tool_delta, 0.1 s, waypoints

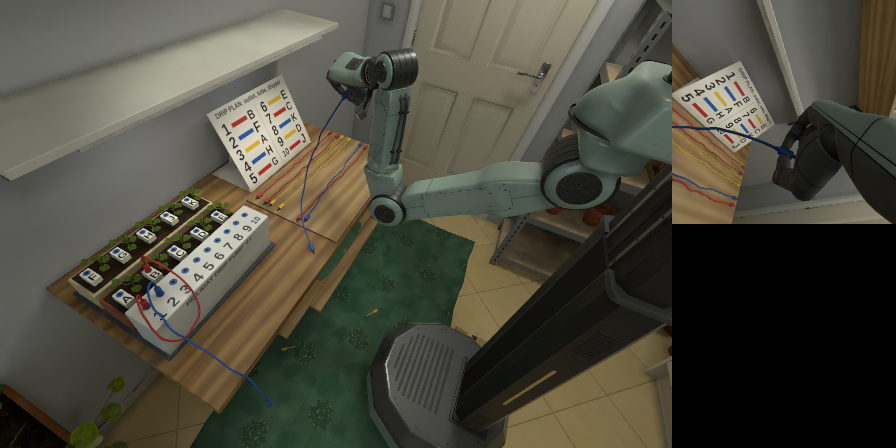R 63 395 877, 12 78 62, -78 -31 54, 1, tips 22 41 129, 24 70 130, 8 53 78, -13 51 69. Base. Camera 1613, 6 72 69, 100 -9 0

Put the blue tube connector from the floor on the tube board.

R481488611509518492499t500504498i501497499m500500500r500499500 B501500500
